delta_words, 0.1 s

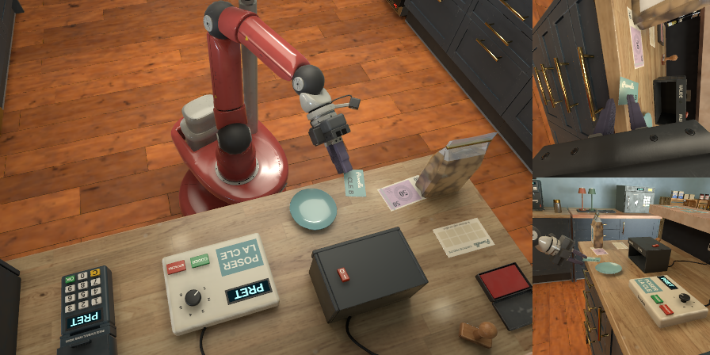R 194 728 510, 39 53 -75, 25 -85 -47, 22. Camera 734, 1 83 55, 100 -1 0

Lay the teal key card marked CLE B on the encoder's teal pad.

R up 1 near 1 tipaway 0 close 5
